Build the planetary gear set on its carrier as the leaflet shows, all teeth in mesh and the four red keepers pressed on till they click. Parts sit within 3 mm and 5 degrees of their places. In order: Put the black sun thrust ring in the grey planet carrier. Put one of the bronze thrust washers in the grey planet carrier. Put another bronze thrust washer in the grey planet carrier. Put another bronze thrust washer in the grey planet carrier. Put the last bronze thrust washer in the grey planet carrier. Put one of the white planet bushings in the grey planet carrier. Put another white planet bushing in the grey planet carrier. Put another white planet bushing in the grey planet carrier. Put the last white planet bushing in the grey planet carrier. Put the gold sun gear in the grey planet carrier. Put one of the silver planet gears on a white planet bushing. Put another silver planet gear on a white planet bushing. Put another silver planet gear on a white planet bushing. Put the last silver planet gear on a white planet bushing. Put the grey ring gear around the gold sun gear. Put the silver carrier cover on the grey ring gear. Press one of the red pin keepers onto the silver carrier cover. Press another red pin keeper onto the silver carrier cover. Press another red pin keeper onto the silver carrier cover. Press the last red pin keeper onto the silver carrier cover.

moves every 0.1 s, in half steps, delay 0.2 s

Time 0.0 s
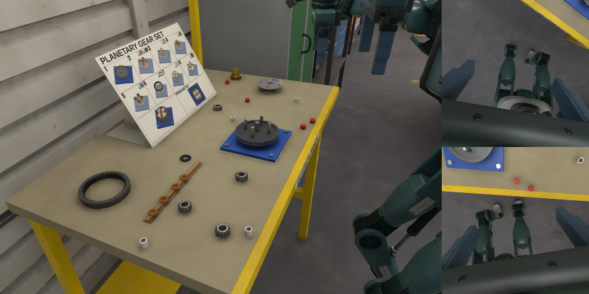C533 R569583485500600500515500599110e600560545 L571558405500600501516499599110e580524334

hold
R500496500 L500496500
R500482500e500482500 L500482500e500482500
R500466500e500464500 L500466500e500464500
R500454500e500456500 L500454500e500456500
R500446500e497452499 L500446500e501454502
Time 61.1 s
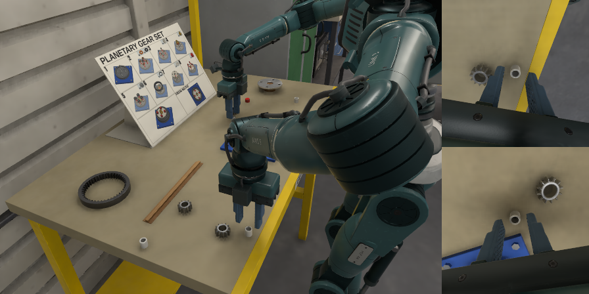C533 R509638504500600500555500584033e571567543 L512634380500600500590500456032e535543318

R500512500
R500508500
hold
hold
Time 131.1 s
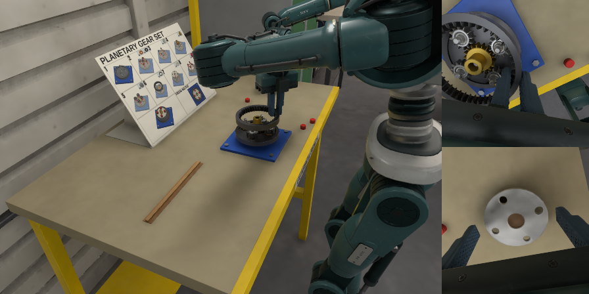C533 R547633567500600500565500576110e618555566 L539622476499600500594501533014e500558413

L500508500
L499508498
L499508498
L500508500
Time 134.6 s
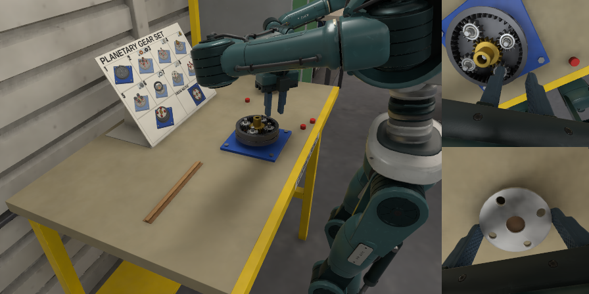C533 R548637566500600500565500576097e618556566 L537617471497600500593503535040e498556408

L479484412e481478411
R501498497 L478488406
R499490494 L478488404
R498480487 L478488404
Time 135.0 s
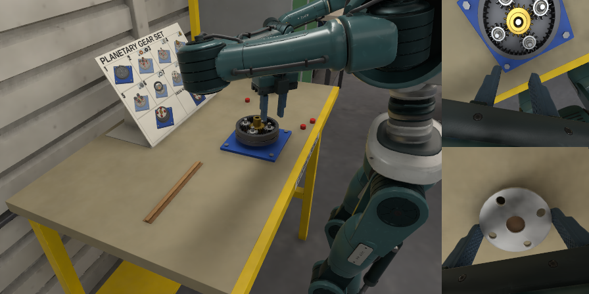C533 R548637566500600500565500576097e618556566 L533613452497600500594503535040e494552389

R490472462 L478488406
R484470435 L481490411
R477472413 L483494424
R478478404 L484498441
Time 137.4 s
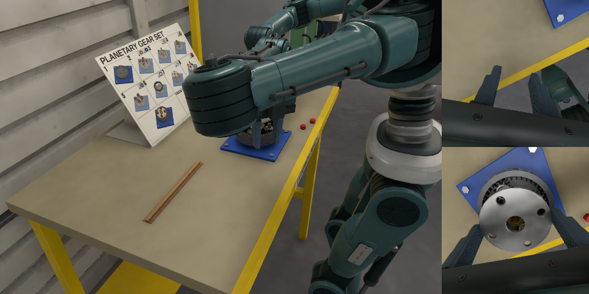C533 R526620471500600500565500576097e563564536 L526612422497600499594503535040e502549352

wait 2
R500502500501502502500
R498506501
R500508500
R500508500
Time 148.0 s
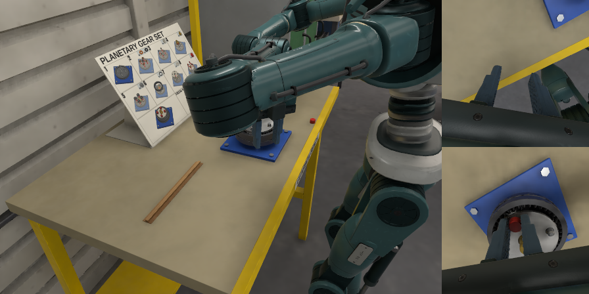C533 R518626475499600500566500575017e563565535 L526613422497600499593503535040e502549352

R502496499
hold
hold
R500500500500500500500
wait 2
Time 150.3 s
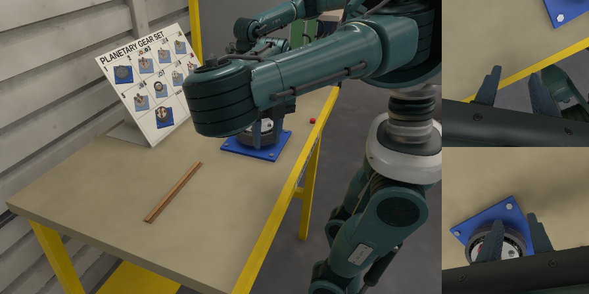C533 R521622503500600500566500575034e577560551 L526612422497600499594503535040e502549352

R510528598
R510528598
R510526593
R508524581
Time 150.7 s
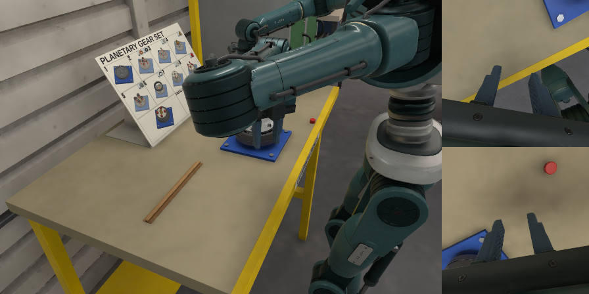C533 R523628524500600500566500576034e588560558 L526612422497600499593503535040e502549352

R507522564
R505522542
R502520523
R500514509
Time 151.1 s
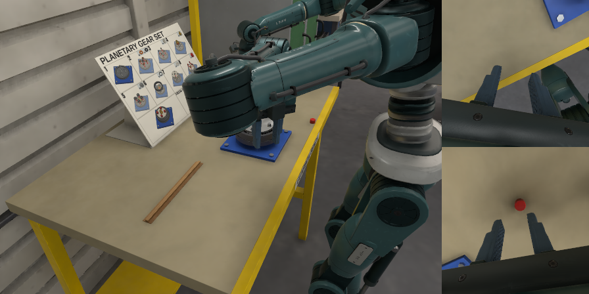C533 R525633539500600500566500575034e594561560 L526612422497600499593503535040e502549352

R499506503
R499502498
hold
hold
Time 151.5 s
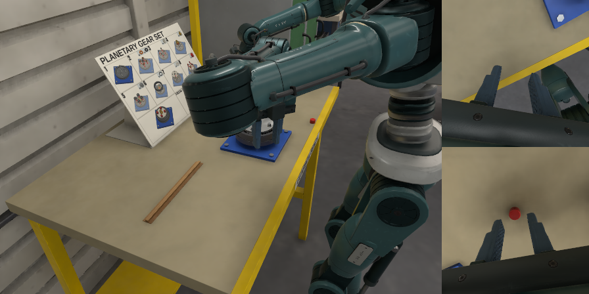C533 R525635540500600500566500575034e594561560 L526612422497600499593503535040e502549352

hold
R498506501
R499514503
R499518503
R497518504
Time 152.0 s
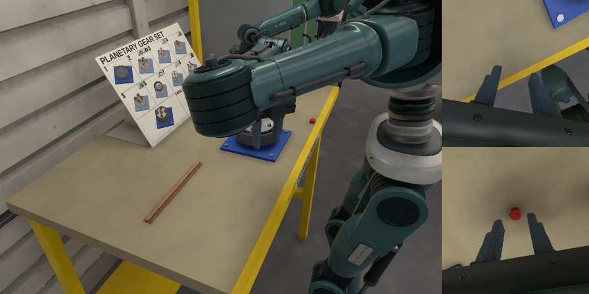C533 R524637540500600500566500576034e594562559 L526612422497600499594503535040e502549352

R499518503
R500518500
R500514500
R498512501
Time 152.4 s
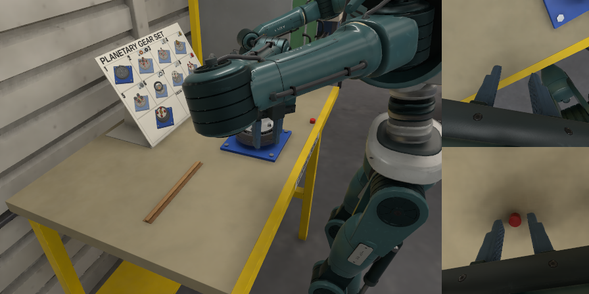C533 R524641540500600500566500575034e593564558 L526612422497600499594503535040e502549352

hold
hold
R502500499501500502474
hold
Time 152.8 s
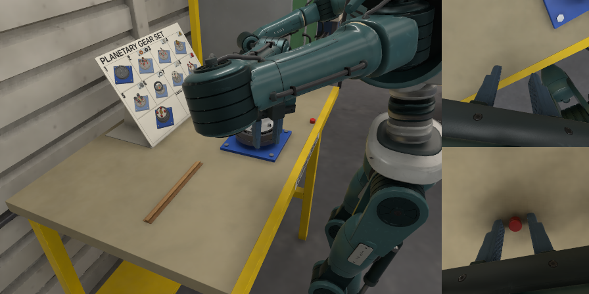C533 R524642540500600500566500575034e593564558 L526612422497600499594503535040e502549352

R500500500
hold
hold
hold
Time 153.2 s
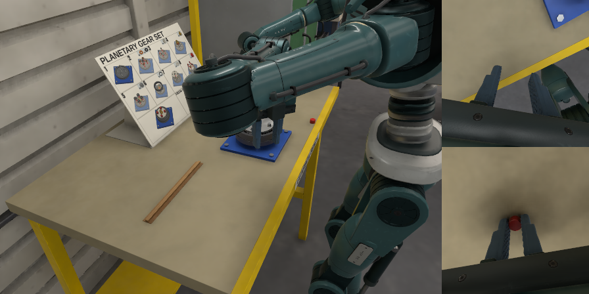C533 R524642540500600500566500575017e593564558 L526612422497600499593503535040e502549352

R499498498
R500490496
R503480488
R506470466
R509466442
R511464421
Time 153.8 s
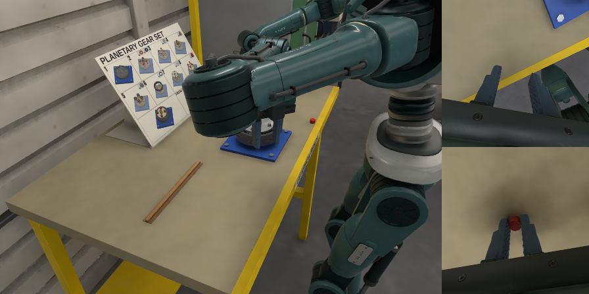C533 R524639538500600500566500575017e593563559 L526612422497600499594503535040e502549352

R512466412499500498500
R513466404
R513468404
R514468406
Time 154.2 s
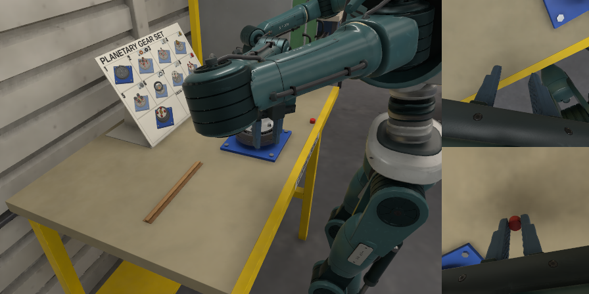C533 R527632521500600500566500575017e589562557 L526612422497600499593503535040e502549352

R515468408
R514468406
R512468407
R512468407
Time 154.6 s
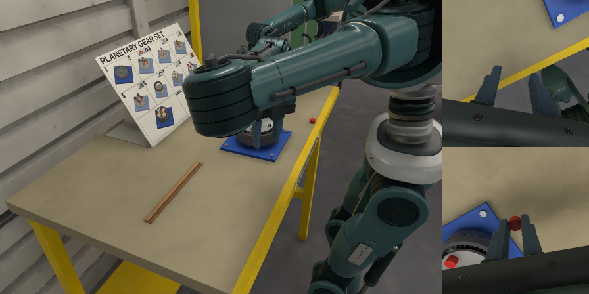C533 R530624500500600500566500575017e581563552 L526612422497600499593503535040e502549352

R514468406
R513474413
R512484420
R509504437
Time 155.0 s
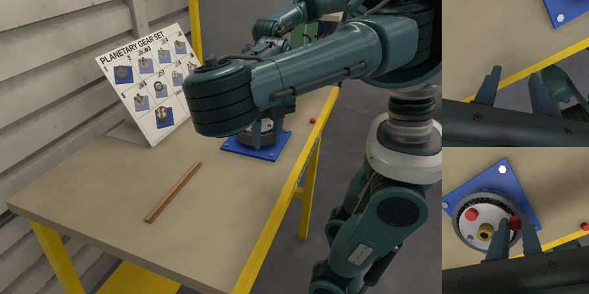C533 R533617480500600500566500575017e569563543 L526612422497600499594503535040e502549352

R507520454
R503528474
R502528490
R501520497
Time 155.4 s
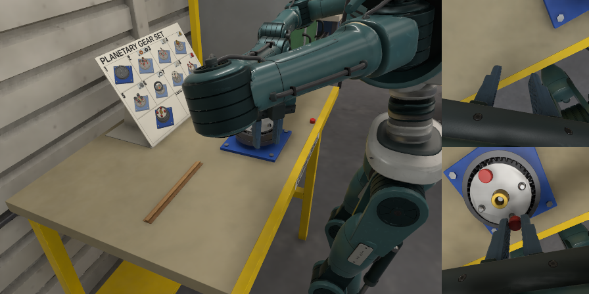C533 R535619468500600500566500575017e564566536 L526612422497600499594503535040e502549352

R500510500
R498504501
hold
hold
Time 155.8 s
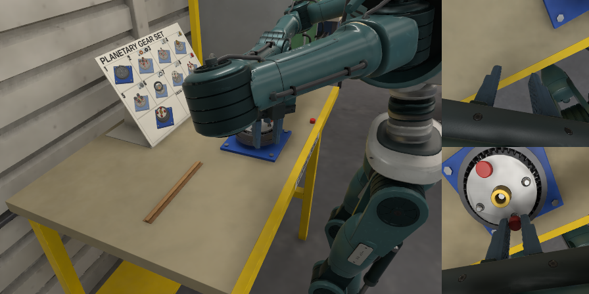C533 R535622467500600500566500575017e564567536 L526612422497600499594503535040e502549352

hold
R500502500
R502504499
R502506499
R501508497
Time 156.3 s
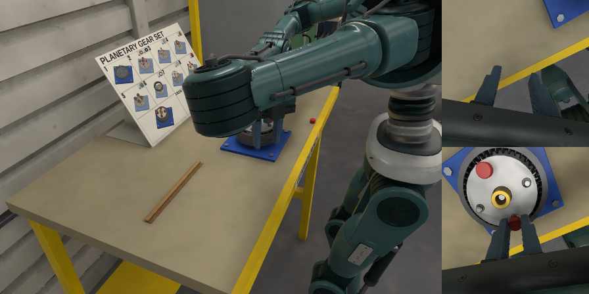C533 R535623467500600500566500575017e564567536 L526612422497600499593503535040e502549352

R499510498
R500510500
R500510500
R500512500
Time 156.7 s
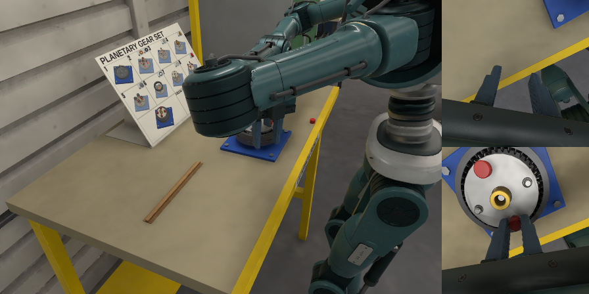C533 R535625467500600500566500575017e565568535 L526612422497600499593503535040e502549352

R500512500
R500514500
hold
hold
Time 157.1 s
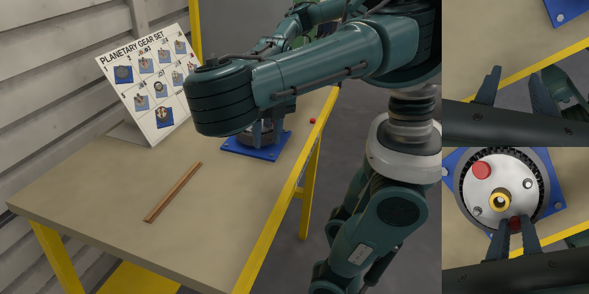C533 R535626467500600500566500575017e565569535 L526612422497600499593503535040e502549352

R500504500
R500498500
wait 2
R500496500500500500515
R500496500500500500507
hold
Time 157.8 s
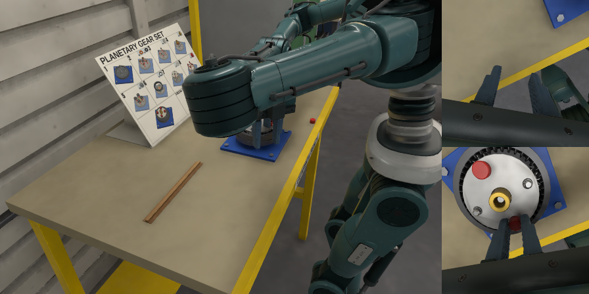C533 R535626467500600500566500576017e565569536 L526612422497600499594503535040e502549352

hold
hold
R502490499
R503478501
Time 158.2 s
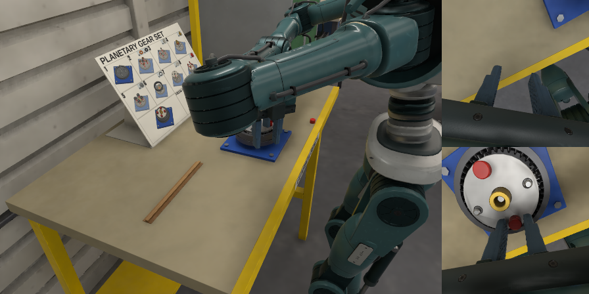C533 R535625467500600500566500576024e565568536 L526612422497600499594503535040e502549352

R513466509
R526464521499502498510
R540478532498504496500
R552500539495506494500
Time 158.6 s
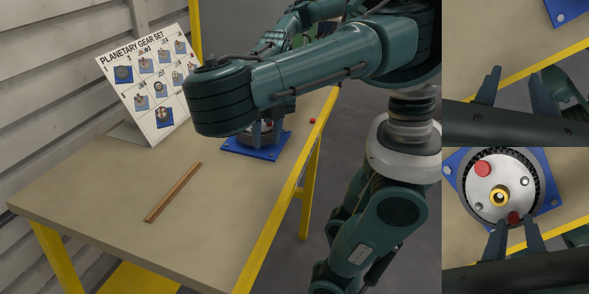C533 R537620468500600500566500575024e566565539 L526612422497600499594503535040e502549352

R563518547495508494500
R572530552495508494500
R575534557495506494500
R575534557495506494500
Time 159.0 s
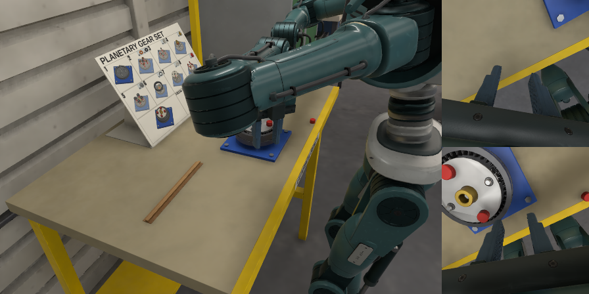C533 R549620477503600496569500572034e579567550 L526612422497600499594503535040e502549352

R573534553496506495500
R569534551496506495500
R560530546496506495500
R548526539497504495500
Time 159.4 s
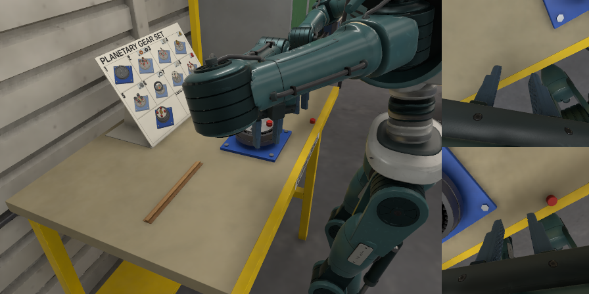C533 R565628489507599492573500569034e600567560 L526612422497600499594503535040e502549352

R532524524498502496500
R518522514
R508516507
R501508502
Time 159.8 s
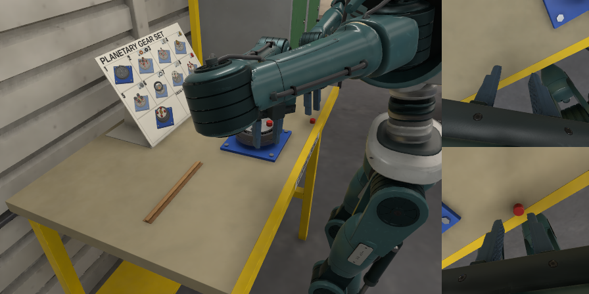C533 R574633496509599490574500567034e611565563 L526612422497600499593503535040e502549352

hold
R500502500
hold
R500500500
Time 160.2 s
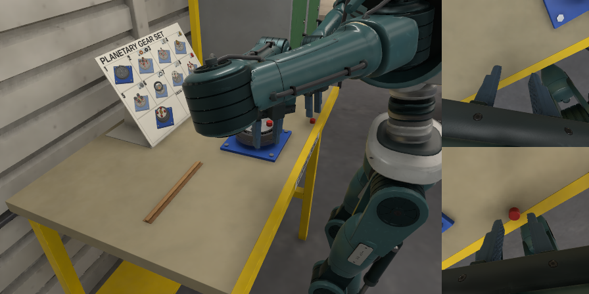C533 R575635497509599490575500567034e612566563 L526612422497600499593503535040e502549352

hold
R499506498
R499514498
R501516497
R501516497
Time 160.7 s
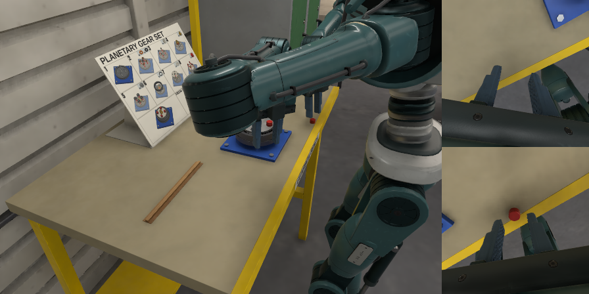C533 R575636497509599490575500567034e612567562 L526612422497600499594503535040e502549352

R500518500
R500518500
R500516500
R500512500500500500475
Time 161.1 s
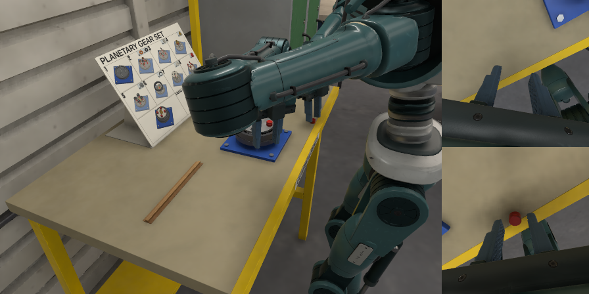C533 R575640496509599490575500567034e611568562 L526612422497600499594503535040e502549352

hold
hold
hold
hold
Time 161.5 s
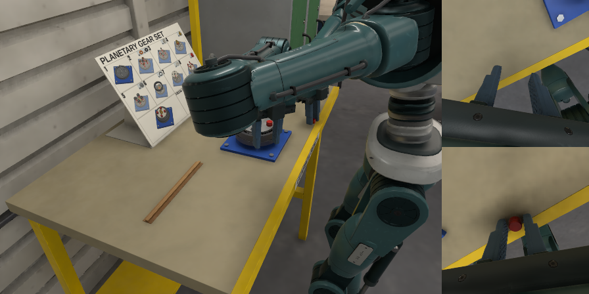C533 R575642496509599490574500567018e611569561 L526612422497600499594503535040e502549352

hold
R500498500
R498488501
R493476499500502500500
R478462491500512500500
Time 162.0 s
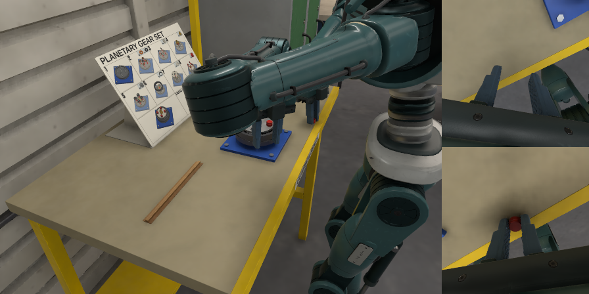C533 R575641496509599490575500567017e611568562 L526612422497600499593503535040e502549352

R457452481500524500500
R431454473500538500500
R415460468500548500500
R408464463500554500500e422508473
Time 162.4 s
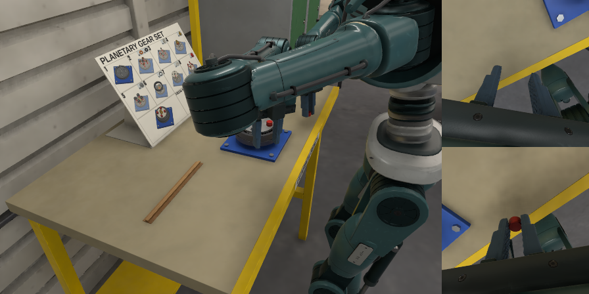C533 R566632493507599488585500553017e604568560 L526612422497600499593503535040e502549352

R406466463500556500500e423504471
R409468464498556501500e428502466
R413470467498554501500
R423476471499550503500
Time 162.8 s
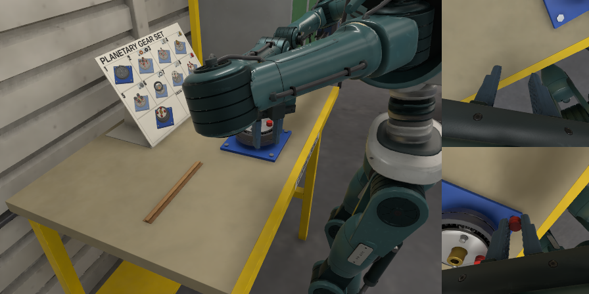C533 R546624485503599486599499514017e587569554 L526613422497600499593503535040e502549352

R438484477501544502500
R459496484500528500500
R475504490500514500500
R488508495
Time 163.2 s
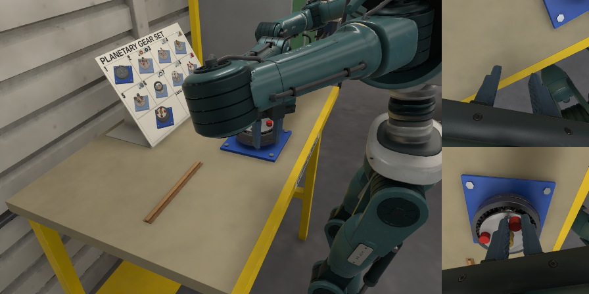C533 R532621480498599487599499483017e577570547 L526612422497600499594503535040e502549352

R497508499
R500504500
hold
hold
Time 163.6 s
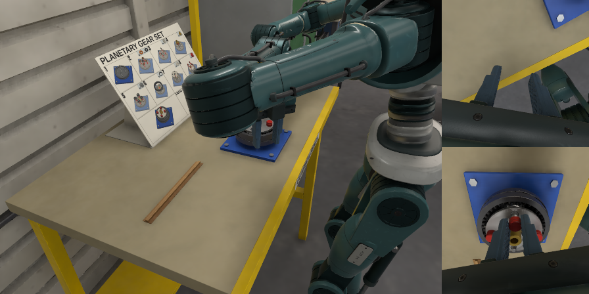C533 R531622479498599487598500481017e577571546 L526612422497600499594503535040e502549352

R500502500
R500504500
R500508500
R500510500
R500510500
R500510500
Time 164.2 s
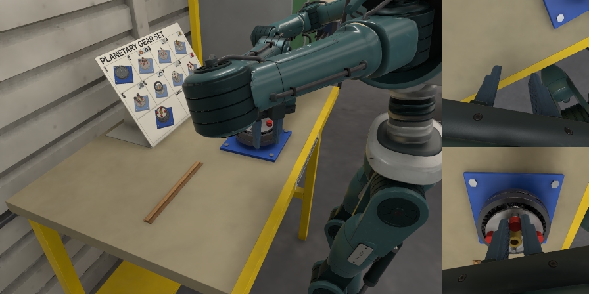C533 R531623479498599487598500481017e577571546 L526612422497600499593503535040e502549352

R500510500
R500510500
R500512500
R500512500
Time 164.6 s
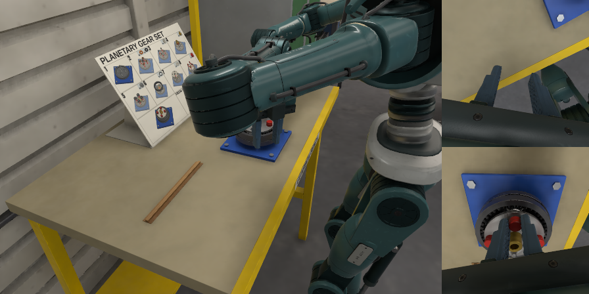C533 R531626479498599487598500481017e577572546 L526612422497600499593503535040e502549352

hold
hold
R500504500
R500498500
hold
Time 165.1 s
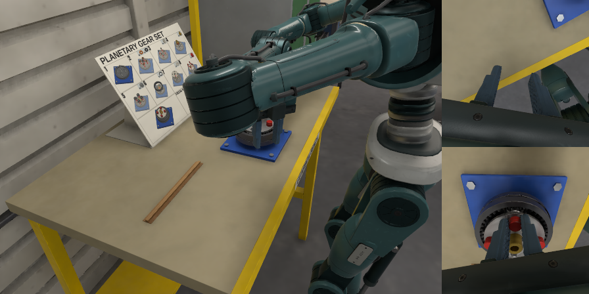C533 R531626479498599487598500481017e577572546 L526613422497600499593503535040e502549352

R499496498
hold
hold
R500500500
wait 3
R500500500500500500514
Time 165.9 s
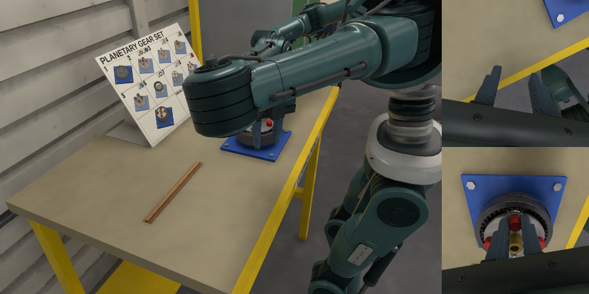C533 R531626479498599487598500481017e577572546 L526612422497600499594503535040e502549352

R500500500500500500507
hold
hold
R500494500
R500480500
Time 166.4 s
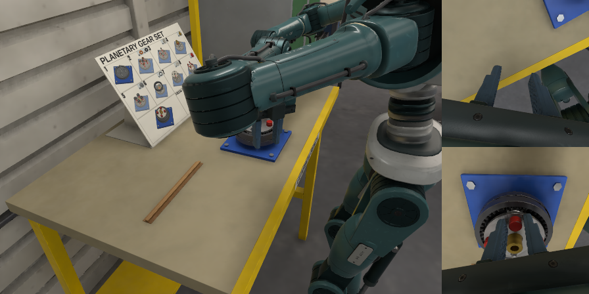C533 R531626479498599487598500481024e577572546 L526612422497600499593503535040e502549352

R499468507
R495460522501496502500
R492462542503492501500
R486476562504486500500
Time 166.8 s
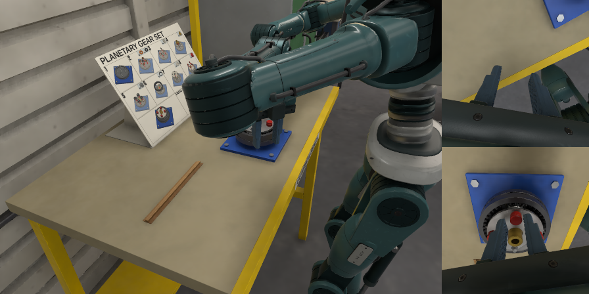C533 R530620482497599487598500482024e577569548 L526612422497600499594503535040e502549352

R481494580505480502510
R480508595508476503500
R478516604510474502500
R477518607510472502500
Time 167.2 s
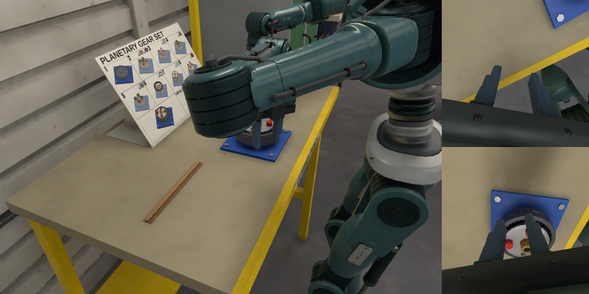C533 R526617498498600491600502496034e583564553 L526612422497600499594503535040e502549352

R476518605508472503500
R475518608508472503500
R475518608510470502500
R477516607510470502500
